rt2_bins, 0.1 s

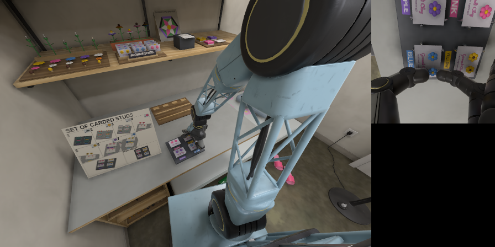R 464 22 822, 7 2 -100, 97 25 7, 11, tips 0 -19 158, 30 116 164, 0 16 161, -30 113 166. Base. Camera 18 186 1496, 67 -15 -72, -22 -98 0

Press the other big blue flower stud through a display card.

0 128 128 127 128 128 128 255 128 128 128 128 128 128 128 128 128 128 128 128 128 128 128
